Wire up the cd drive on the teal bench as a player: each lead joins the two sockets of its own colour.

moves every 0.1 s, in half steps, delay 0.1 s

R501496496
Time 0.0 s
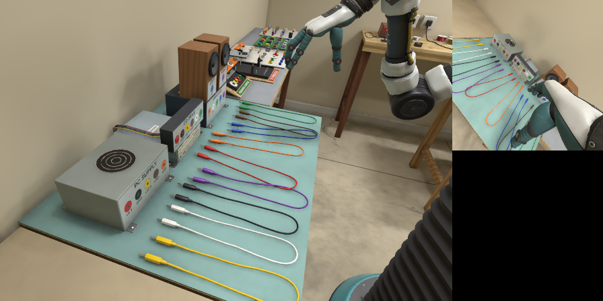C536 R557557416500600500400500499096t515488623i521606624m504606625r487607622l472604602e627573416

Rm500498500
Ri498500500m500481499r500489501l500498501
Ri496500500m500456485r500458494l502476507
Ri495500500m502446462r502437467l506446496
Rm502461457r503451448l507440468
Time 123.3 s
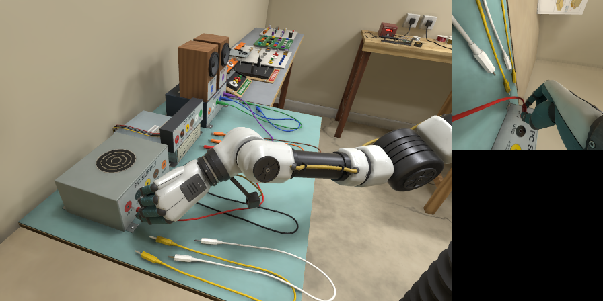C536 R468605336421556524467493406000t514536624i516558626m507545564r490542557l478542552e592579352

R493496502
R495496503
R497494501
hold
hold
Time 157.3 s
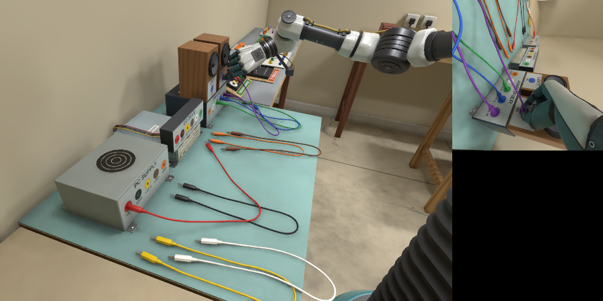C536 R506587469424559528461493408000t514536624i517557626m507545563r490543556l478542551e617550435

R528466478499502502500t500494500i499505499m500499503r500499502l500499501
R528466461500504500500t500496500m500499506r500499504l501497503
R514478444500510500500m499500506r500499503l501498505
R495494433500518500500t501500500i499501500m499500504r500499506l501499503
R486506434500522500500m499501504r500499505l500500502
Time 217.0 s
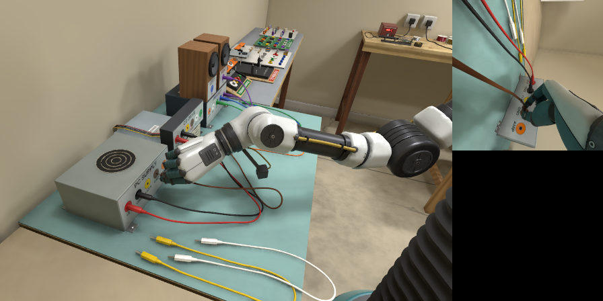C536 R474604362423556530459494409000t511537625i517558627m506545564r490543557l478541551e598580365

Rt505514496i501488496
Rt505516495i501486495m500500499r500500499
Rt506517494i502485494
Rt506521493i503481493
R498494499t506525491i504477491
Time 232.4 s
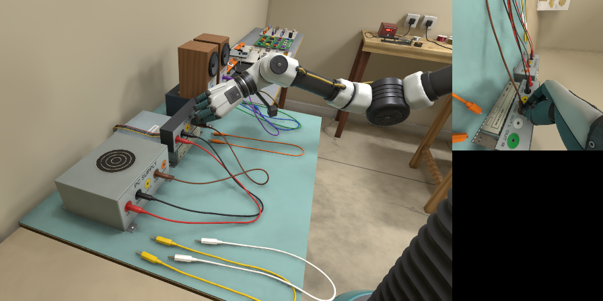C536 R486596409422559522468493405000t515545623i516555625m506543574r490540566l479539559e606574406

Rt500503499r500500498
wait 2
R496504501t500502499i501495498
R500500500t500496500i500501499m500500501r500500501
Rt500489501i499507500m500500502r500500502l500500502
R500500500t500487502i499508501m500500502
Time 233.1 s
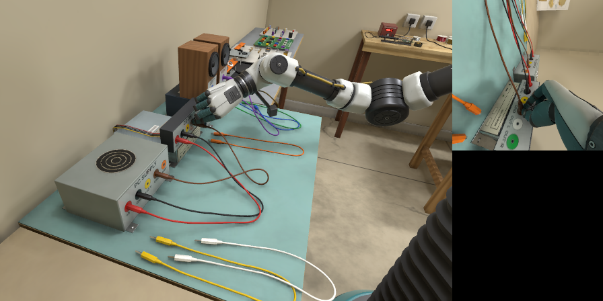C536 R486595409423559521468493405000t515542623i516555625m506544572r490540564l479539558e606574407

Rt500486502i499509501m500500502r500500502
Rt499489502i499508501
Rt498492501i499507501
R501496498i499506501
R508500496501500504500t497495500
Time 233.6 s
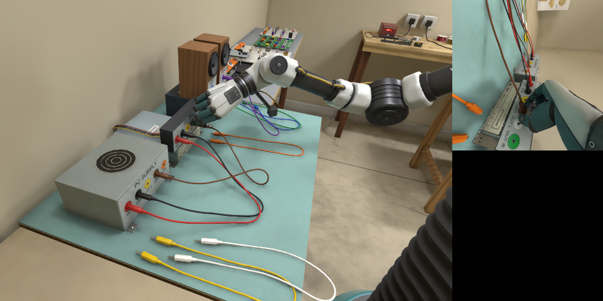C536 R486596409423560521468493405010t517529625i516563625m506544575r490540566l478539559e606574407

R517506493502500507500t497497500
R522508490502500507500t499501500i499500500
R520504490503500505500t501510498i501492498m500500499r500500499l501500499
R513500494t501504500i500497500m500500499r499500500l501500500
R506498496501500503500t501507498i501493498r500500499
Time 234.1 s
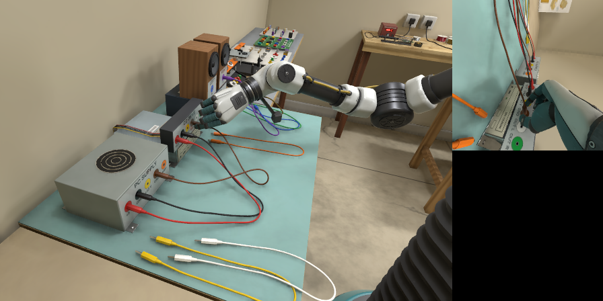C536 R489598408420556522468493405007t515531624i516562625m506544574r490540566l479539559e612577408

Rt500498500i500501500m500500501r500500501
hold
R503496499t500497501i499503501
hold
hold
hold
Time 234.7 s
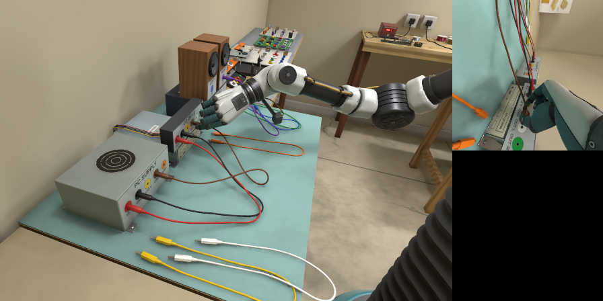C536 R489598408420555522469493405009t515530624i515563625m506544575r490540566l479539559e613578408

Rt500505500i501495500
hold
R503496497i501495500
Rt500504500i500499500
Rt500504500
Rt501505499i501493498m500500499r500500499
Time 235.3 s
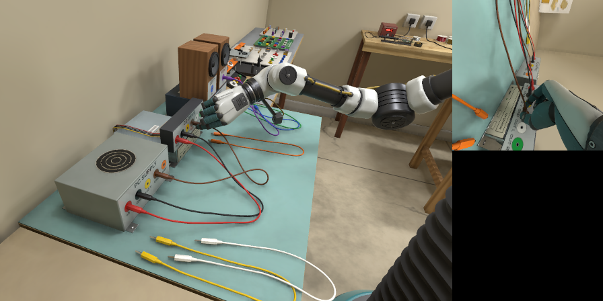C536 R490598408420555522469493405002t515535624i516560626m506544575r490540566l479539559e613578408

Rt502517493i503479492m500500497r500500497l500500498
Rt504528486i506469484
Rt504532484i507467482m500500497r500500497l501500497
Ri507467482m500500497r500500497
Rm500500497r500500497l501500498
Rm500500497r500500497l500500498
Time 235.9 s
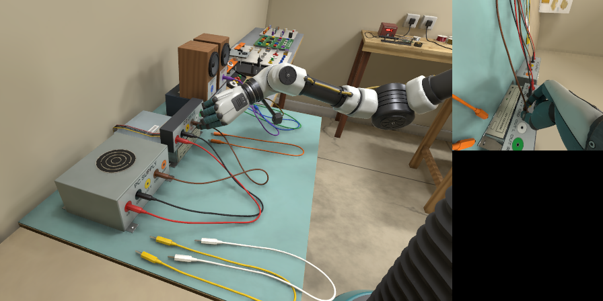C536 R489598408420555522469493405000t515537624i516557625m506544571r490540562l479539556e613578408

Rm500500497r500500497l500500498
R497494501
R491494501m500500497r500501497l500501498
R486492504
R482494504m500500497l500501498
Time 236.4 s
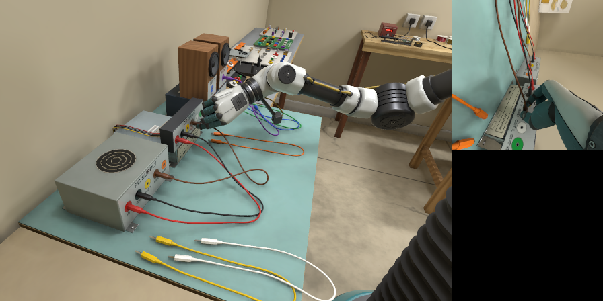C536 R489598408420556522469493405000t516537624i516557625m506544566r491540558l479540553e612577408

hold
R485496501m500501498r499501499l500501499
R491492503
hold
R490494505r500502499
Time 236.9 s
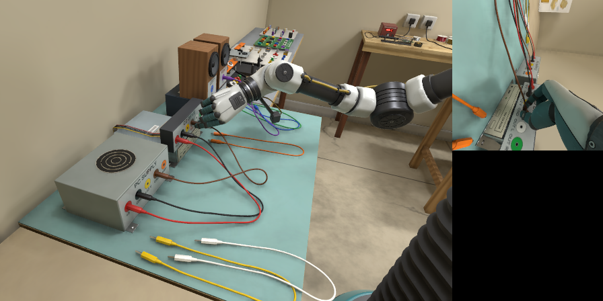C536 R488598408420556522469493405000t517537624i516557625m506545563r490541556l478541551e610577407

R492496506
R490498505
R489500503
R489498503
R489494503
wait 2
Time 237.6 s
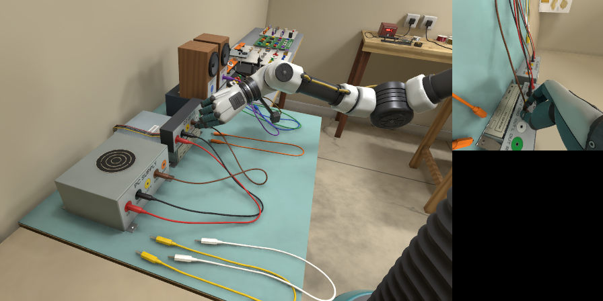C536 R488598408420556522469493405000t516537624i516557625m506545563r490543556l478541551e610576407

R495496503t501524489i505475488
R502494501t500509497i501491497
R508484496t500499500i500501500
R516472497t500497500i500503500
R528462505500494500500t500496500i500504500
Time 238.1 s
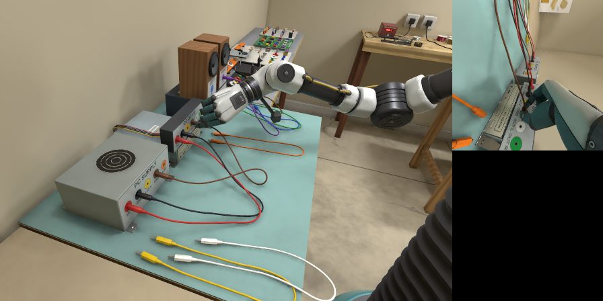C536 R489596408420555522469493405002t516535624i516558625m506545563r490543556l478541551e611577408

R540466518501486498500t500496500m500500502r500499501l500499501
R541482537500476500500t499497500i499503500m500501504r500499502l501498503
R537504552500472500500m500499505r500498506l501498505
R534522562500476500500m500498507r500499504
R532530557500480500500m500499506
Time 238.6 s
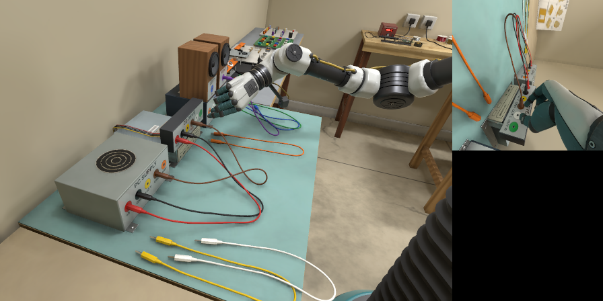C536 R497593417417556509485493401008t516531624i515563625m507545567r490541560l479539555e617570421

R526526542t500499501m500500505r500498503l500500502
R518518527r500498503
R513510513r500499503l500500502
R507502504m500500501l500500502
Rr500501501
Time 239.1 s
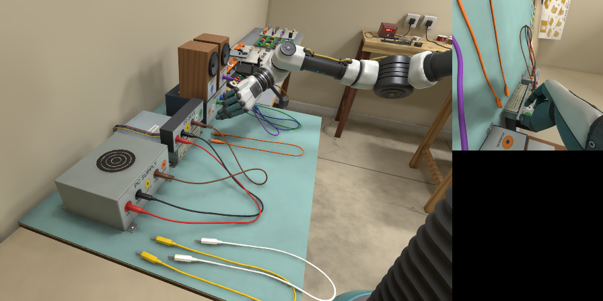C536 R502599425417556503491493401008t515530625i515563625m507544573r490539564l478539558e619565427

Rr500501501
Rr500501501
hold
Rr500500501
hold
R501496496
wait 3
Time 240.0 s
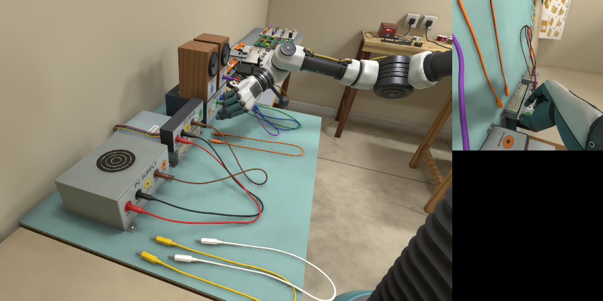C536 R502599425417556504491493401008t515530625i515563625m507544574r490540566l478539559e619565427

R503508497500498500500
R503520497
R501536498498498499500
R501546498498498499500
R503550497500498500500
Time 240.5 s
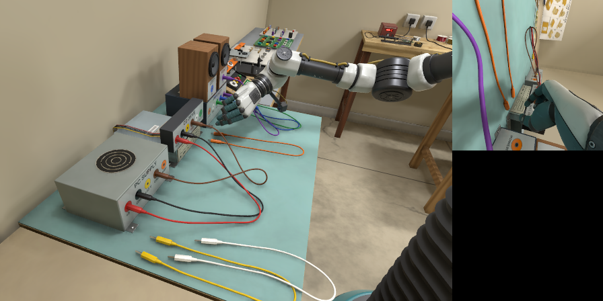C536 R502606425417556502493492401008t515530625i515563625m507544574r490540566l478539559e617566425

R504548495
R503534497
R503522497
R503508499
hold
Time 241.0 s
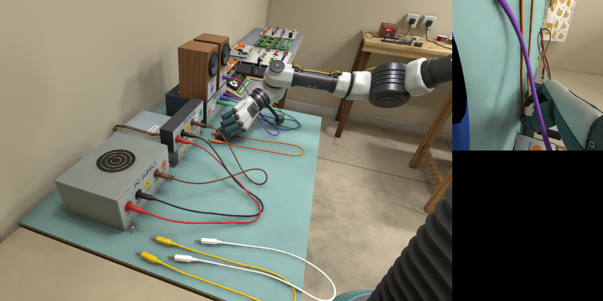C536 R502615425417556501493493401008t513530625i515563625m507544574r490540566l478539559e614568420

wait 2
Rt503506500i501495500
Rt502506500
Rt502506500i500495500
Rt502506500i500494500
Rt502501500
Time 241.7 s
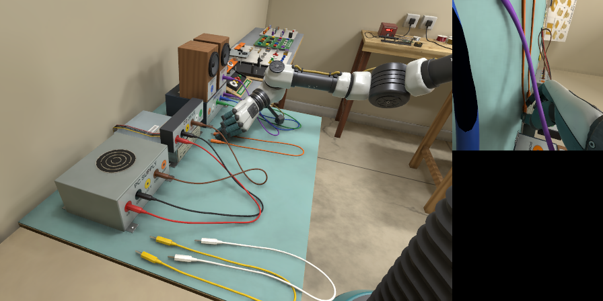C536 R502616425417556502493493400002t513535625i516559626m507544574r490540566l478539559e613568420

Rt503507498i501494498r500500499
Rt503513495i502488495m500500497r500500497l501501498
Rt504518493i503484493
Rt503516494m500500497r500500497l501501497
Rt503516495i503483494m500500497r500500497
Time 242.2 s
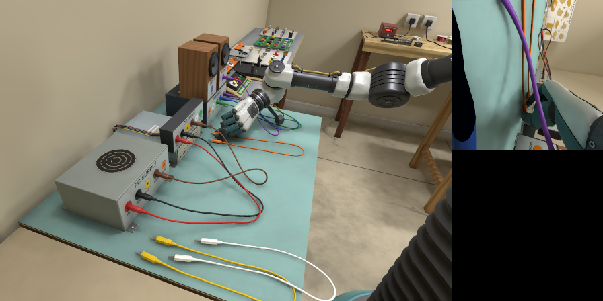C536 R502616425417556501493493400000t513537624i516558626m507544572r490540564l479540558e613568420

Rm500500497r500500497l500500498
Rm500500497r500500497l500500498
hold
Ri503483493m500500497r500501497l500501498
R503492499
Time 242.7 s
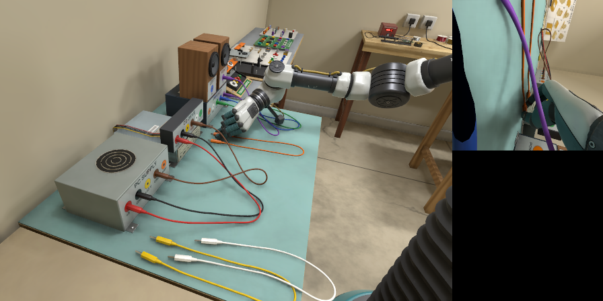C536 R502616425417556501493492401000t513537624i516558626m507544567r491540559l479540554e613568420

R503480499m500500497l500501498
R502464501501506498500t503514495i503486495m500500497r499501498l500501498
R505456504500516500500t502509497i501491497
R507458511500522500500t502508498i501493498m500501499r499502499
R506468519500522500500
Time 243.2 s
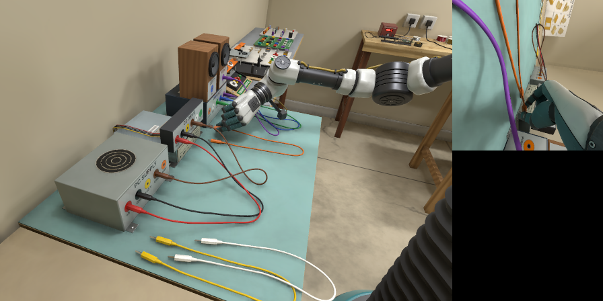C536 R502610426418556507486493401000t513536625i516557626m507544563r490542556l478542551e617568423

R505474529500522500500m500500501r500501501l500499501
R506480540501524503500i501492497
R501484542501518503500
R493488534500508500500
R491490522
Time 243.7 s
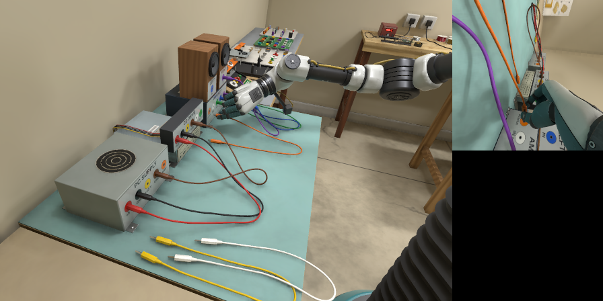C536 R503605436420556522469493405000t514536625i516558626m507545564r490543557l478541552e624567428

R494494506
R498496499
hold
hold
hold
R500496500501496498500t501512496i502489496
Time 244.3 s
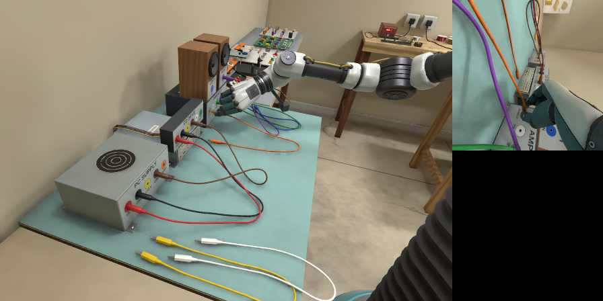C536 R501604438420556522468493405000t514536625i516558626m507545564r490543557l478541552e621566427

R497496501499494496500i502488496m500500499r500500499l501500499
R494494500497494495500
R492496499l500501499
R494496500
R496496501
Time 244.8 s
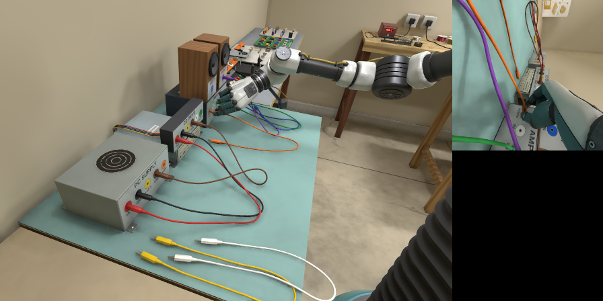C536 R499604438421559519472492404000t513536625i516557626m507545563r490543556l478541551e617565426

hold
R498496499t501514495i502487495
Rt501516494i502485494
Rt502518493i503483493
Rt502522491i504479491
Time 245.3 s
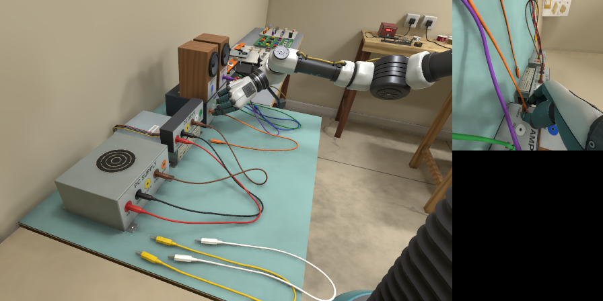C536 R499604439421559519472493404000t514537624i516557625m507545563r490543556l478542551e615565425

R499494497t503525490i505476489
R498494499t503526489i505475488
R496494499
hold
R496496499
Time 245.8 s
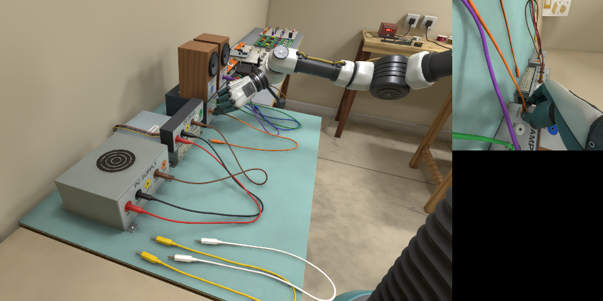C536 R499604439421559519472493404000t514537624i516557625m507545563r490543556l478542551e615564425

R494496500
R492494497
hold
hold
R496494501
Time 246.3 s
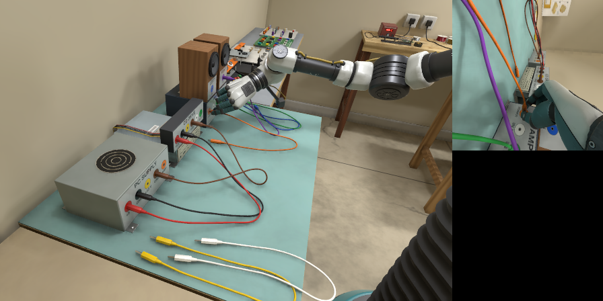C536 R498604439421559519472493404000t514537624i516557625m507545563r490543556l478542551e614564424

R497494503
R497498503
R496500501
R494500498
R494498498502502501500
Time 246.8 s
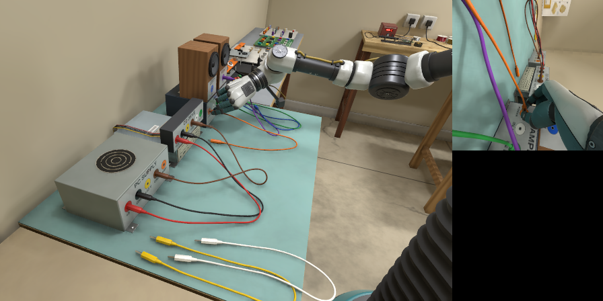C536 R498604439421559518472493404000t514537624i516557625m507545563r490543556l478542551e614564424

R494496498
hold
hold
R498496499t501520493i504481492
R503496499t500507498i501493498
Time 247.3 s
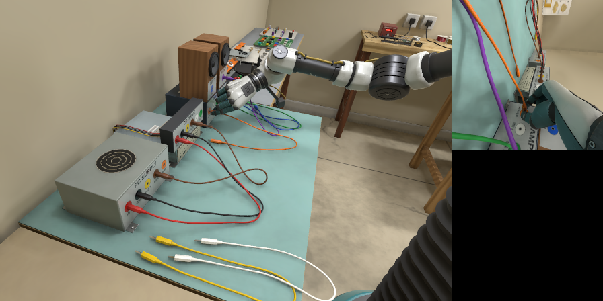C536 R498604439422559519471493404000t514537624i516557625m507545563r490543556l478542551e614564424

Rt500499500i498501500
Rt501496500i495503500
Rt501495500i498505500
Rt502494500i498506500m500499505r500499502l501498502
R508498496501502503500i498504500m500500506r500498506l500499503
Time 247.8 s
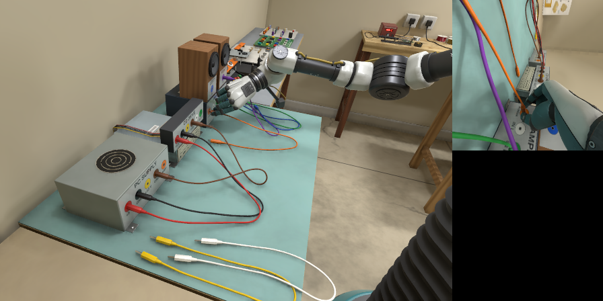C536 R498604439422559519471493404004t514533624i517560626m507545563r490543556l478542551e615565425

R513500494503504505500t501498500m499499507r500498506l501498505
R515500494503506505500m499501504r500500502l500499503
R511498493501506504500t500501500m500500502r500500502l501498503
Rm500500502r500500502l501499503
R506498496m500500502
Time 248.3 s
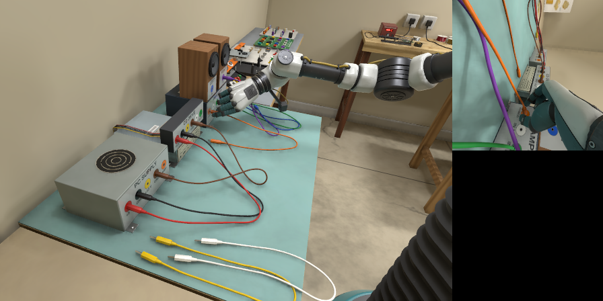C536 R500605439421556523468493406009t515530624i515564626m506544571r490541562l478539556e619566426

Rm500500502r500500502
Rm500500502r500500502l500500501
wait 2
Rt500505500i500494500
R502496501l500501501
Rt500505500i501493500
